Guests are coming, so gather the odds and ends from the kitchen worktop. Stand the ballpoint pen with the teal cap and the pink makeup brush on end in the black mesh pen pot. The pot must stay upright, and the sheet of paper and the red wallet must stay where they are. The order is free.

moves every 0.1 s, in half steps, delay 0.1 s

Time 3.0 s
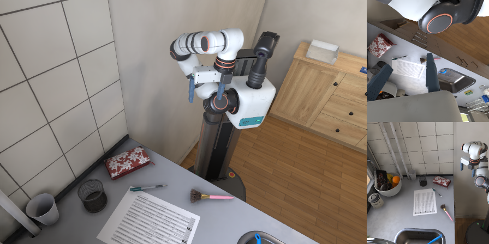C543 R539617411501600500597499523096e504593457

R502460499e497460499
R502458499e496462497
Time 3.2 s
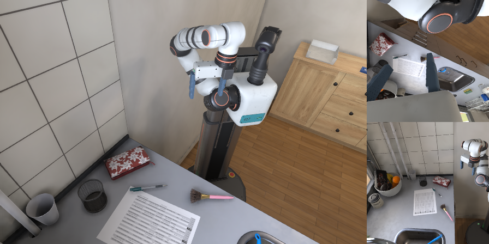C543 R539614411501600500597499523096e504591457

R504460498e496460497
R504460498e496460497
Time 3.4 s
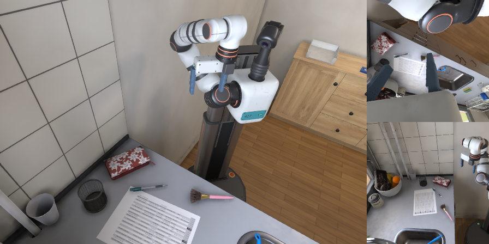C543 R539608411501600500597499523096e504584457

R504456498e497460499
R504458498e497458499
